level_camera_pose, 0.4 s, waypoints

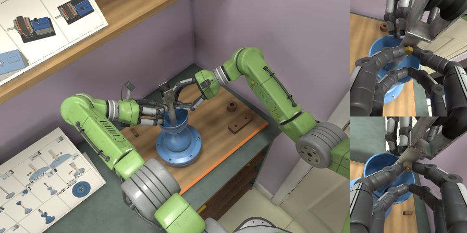R -74 628 496, -89 40 -20, -42 -58 69, 9, tips 18 -13 147, 18 12 146, -18 7 145, -18 -6 145. L -119 628 453, 81 52 25, 49 -38 -79, 6, tips 18 11 146, 18 -11 146, -18 -6 145, -18 3 145. Base. Camera 1786, -10 82 57, 99 12 0
R481657374411540480458442569009t500500500i500500500m500500500r500500500 L470657363581552525549462421006t500500500i500500500m500500500r500500500 B500500500

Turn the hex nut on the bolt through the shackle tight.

R482658373423549460449488585000t500510496i500484494m500490496r500510496 L470658365569557545552504415000t500472483i502541471m500536473r500463471
